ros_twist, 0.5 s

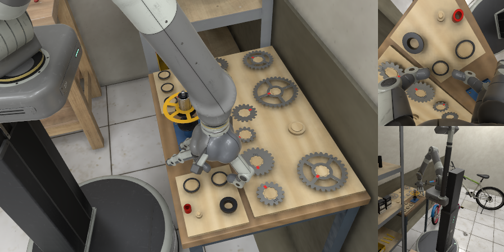R 503 -152 833, 0 0 -100, -84 54 0, 47, tips 0 -36 158, 30 125 157, 0 34 160, -30 125 157. Base. Camera 507 -669 1567, -8 68 -73, 99 0 -11

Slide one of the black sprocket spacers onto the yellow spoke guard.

twist: {linear: {x: 0.001, y: 0.000, z: -0.028}, angular: {x: 0.00, y: 0.00, z: 0.00}}
gripper: {position: 0.047}
thumb: {thumb_x: 0.000, thumb_y: 0.000, thumb_z: 0.000}
index: {index_x: 0.000, index_y: 0.000, index_z: 0.000}
middle: {middle_x: 0.000, middle_y: 0.000, middle_z: 0.000}
ring: {ring_x: 0.000, ring_y: 0.000, ring_z: 0.000}
cmd_vel: {linear: {x: 0.000, y: 0.000}, angular: {z: 0.000}}
